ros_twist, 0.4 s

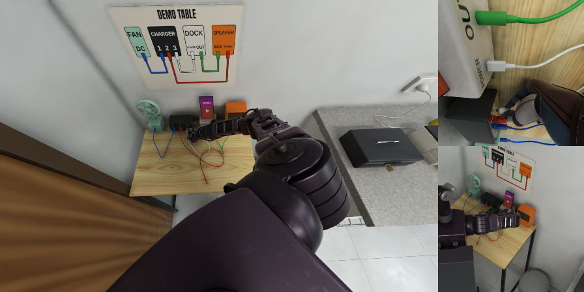R 573 -244 887, 97 23 -10, -15 21 -97, 0, tips 12 32 104, 14 47 106, 6 37 56, -8 35 50, -18 34 45. Base. Head -42 60. Camera 100 -48 1560, 37 -33 -87, -67 -74 0

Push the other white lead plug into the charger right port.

twist: {linear: {x: 0.009, y: -0.007, z: 0.001}, angular: {x: 0.00, y: 0.00, z: 0.00}}
gripper: {position: 0.000}
thumb: {thumb_x: 0.000, thumb_y: 0.000, thumb_z: 0.000}
index: {index_x: 0.000, index_y: 0.000, index_z: 0.000}
middle: {middle_x: 0.000, middle_y: 0.000, middle_z: 0.000}
ring: {ring_x: 0.000, ring_y: 0.000, ring_z: 0.000}
little: {little_x: 0.000, little_y: 0.000, little_z: 0.000}
cmd_vel: {linear: {x: 0.000, y: 0.000}, angular: {z: 0.000}}
head: {pan: 0.00, tilt: 0.00}
